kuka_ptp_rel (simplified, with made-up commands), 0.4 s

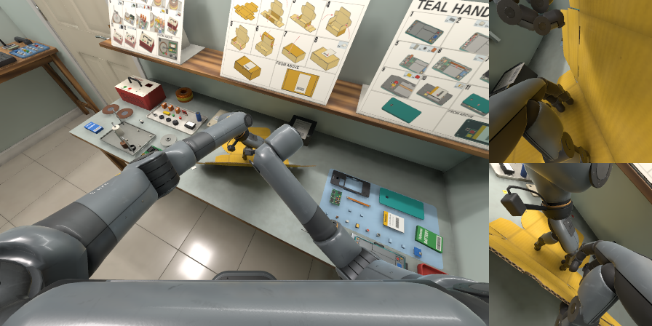R joints 12 13 -34 114 -4 -92 40, 511 -87 932, -9 -1 -100, 100 -3 -9, 29, tips 17 15 108, 27 77 109, 6 44 75, -13 40 67. L joints 57 10 -54 44 85 -57 -61, 618 -48 818, 0 0 -100, -4 100 0, 75, tips 16 -2 123, 28 -95 125, 6 -92 123, -17 -94 121. Torso joints 725. Base. Head 0 54. Camera 117 1 1470, 59 0 -81, 0 -100 0

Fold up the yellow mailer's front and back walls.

R: PTP_REL {A1 -3.58, A2 1.14, A3 -2.04, A4 2.64, A5 -3.34, A6 3.00, A7 1.11}
R: GRIP(27.7)
L: PTP_REL {A1 -0.49, A2 0.82, A3 -0.24, A4 1.84, A5 -0.43, A6 -0.01, A7 1.04}
L: GRIP(76.3)
